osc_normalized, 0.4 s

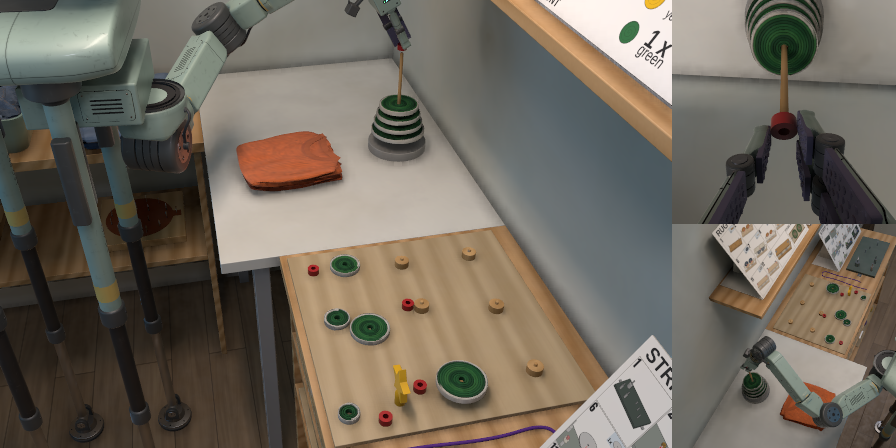R 758 301 1090, 45 8 -89, -17 99 0, 21. Base. Camera 450 -1233 1728, 8 80 -60, 99 -10 0

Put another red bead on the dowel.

[0.002, 0.003, -0.063, 0.000, 0.000, 0.000, 0.79, 0.000, 0.000, 0.000]
